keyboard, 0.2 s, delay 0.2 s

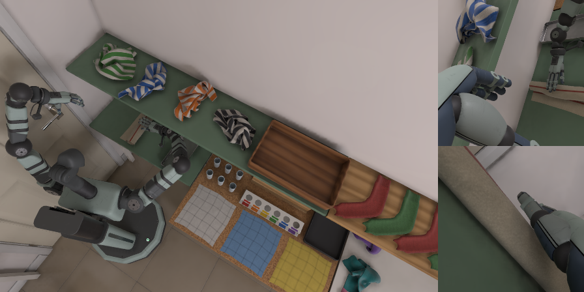R -354 1425 761, -44 86 25, -75 -50 42, 26, tips 47 87 63, 23 122 80, 4 129 86, -15 122 82. L -598 969 616, -4 100 7, -87 0 -50, 81, tips 13 10 103, 18 -89 104, 3 -90 105, -11 -90 102. Base. Camera 1431, 5 91 42, 100 -6 0

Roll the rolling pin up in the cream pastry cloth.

R> f5
